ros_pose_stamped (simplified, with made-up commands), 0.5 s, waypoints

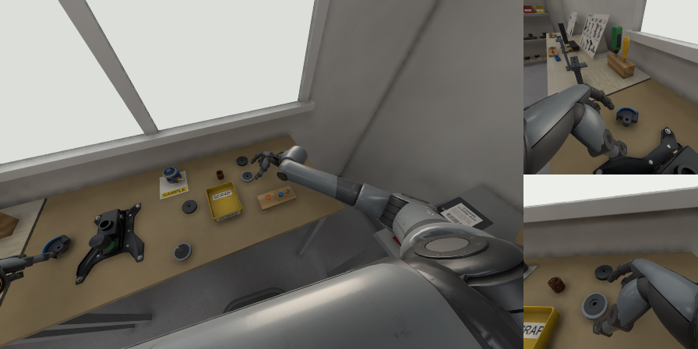R 630 -133 57, 2 65 -76, 99 -12 -8, 51, tips 17 0 124, 28 92 125, 6 44 74, -13 40 67. L 414 573 127, 55 -13 -82, -10 -99 9, 43, tips 17 -5 124, 27 -87 125, 6 -44 75, -13 -40 67. Base. Camera 123 -20 664, 60 -17 -78, -27 -96 0
right_pose: {position: {x: 0.6295, y: -0.1333, z: 0.0570}, orientation: {x: -0.712, y: -0.613, z: -0.232, w: 0.255}}
right_gripper: {position: 0.0510}
right_thumb: {thumb_x: 0.0168, thumb_y: 0.0002, thumb_z: 0.1237}
right_index: {index_x: 0.0277, index_y: 0.0919, index_z: 0.1250}
right_middle: {middle_x: 0.0056, middle_y: 0.0436, middle_z: 0.0745}
right_ring: {ring_x: -0.0131, ring_y: 0.0399, ring_z: 0.0667}
left_pose: {position: {x: 0.4143, y: 0.5730, z: 0.1266}, orientation: {x: 0.954, y: -0.036, z: 0.293, w: 0.057}}
left_gripper: {position: 0.0432}
left_thumb: {thumb_x: 0.0172, thumb_y: -0.0054, thumb_z: 0.1237}
left_index: {index_x: 0.0272, index_y: -0.0867, index_z: 0.1249}
left_middle: {middle_x: 0.0056, middle_y: -0.0436, middle_z: 0.0748}
left_ring: {ring_x: -0.0131, ring_y: -0.0398, ring_z: 0.0669}
base: {forward: 0.0000, left: 0.0000, turn_left: 0.000}

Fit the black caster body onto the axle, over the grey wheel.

right_pose: {position: {x: 0.6297, y: -0.1333, z: 0.0569}, orientation: {x: -0.711, y: -0.613, z: -0.232, w: 0.255}}
right_gripper: {position: 0.0515}
right_thumb: {thumb_x: 0.0172, thumb_y: 0.0000, thumb_z: 0.1237}
right_index: {index_x: 0.0278, index_y: 0.0920, index_z: 0.1250}
right_middle: {middle_x: 0.0056, middle_y: 0.0438, middle_z: 0.0742}
right_ring: {ring_x: -0.0131, ring_y: 0.0399, ring_z: 0.0668}
left_pose: {position: {x: 0.4359, y: 0.6278, z: 0.0850}, orientation: {x: 0.951, y: 0.092, z: 0.296, w: 0.009}}
left_gripper: {position: 0.0434}
left_thumb: {thumb_x: 0.0172, thumb_y: -0.0051, thumb_z: 0.1237}
left_index: {index_x: 0.0271, index_y: -0.0872, index_z: 0.1249}
left_middle: {middle_x: 0.0056, middle_y: -0.0439, middle_z: 0.0750}
left_ring: {ring_x: -0.0134, ring_y: -0.0406, ring_z: 0.0666}
